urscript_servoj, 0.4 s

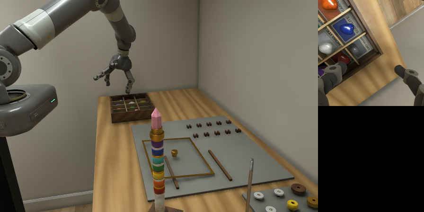R joints -38 55 39 79 -37 65 -101, 298 603 109, -24 10 -97, -90 36 26, 99, tips 0 -63 176, 30 123 159, 0 60 178, -30 125 156. Torso joints 744. Base. Camera 555 -752 486, -3 94 -35, 100 2 -3
servoj([-0.6608, 0.9512, 0.6885, 1.3867, -0.6500, 1.1398, -1.7603])
rq_move(88)
set_thumb([0.000, -0.063, 0.176])
set_index([0.030, 0.123, 0.159])
set_middle([0.000, 0.060, 0.178])
set_ring([-0.030, 0.125, 0.156])
set_torso([0.744])
set_base([0.000, 0.000, 0.0000])

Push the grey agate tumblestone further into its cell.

servoj([-0.6632, 0.9439, 0.7224, 1.4364, -0.7282, 1.2036, -1.9965])
set_thumb([0.000, -0.062, 0.176])
set_index([0.030, 0.125, 0.157])
set_base([0.000, 0.000, 0.0002])
